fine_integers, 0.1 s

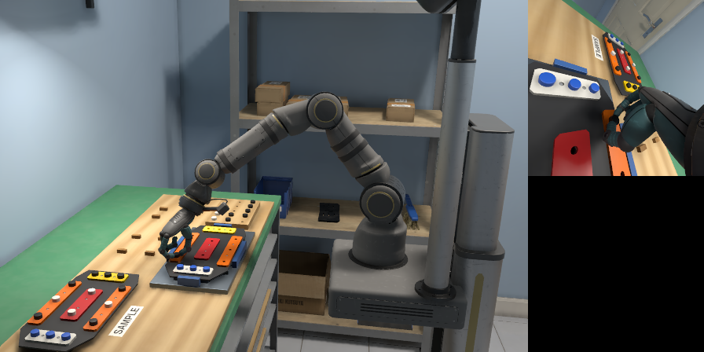R 544 164 42, 0 0 -100, 71 70 0, 5, tips 15 26 90, 15 50 91, 6 37 54. Base. Camera 155 1283 608, 15 -94 -30, -99 -16 1
54364,16390,4159,-12115,-28969,-5,539,1491,2558,9027,1540,4992,9130,573,3723,5450,0,0,0

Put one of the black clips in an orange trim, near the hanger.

54369,16383,4160,-12112,-28964,-16,780,1491,2358,9027,1540,5192,9130,574,3724,5304,3,-15,0
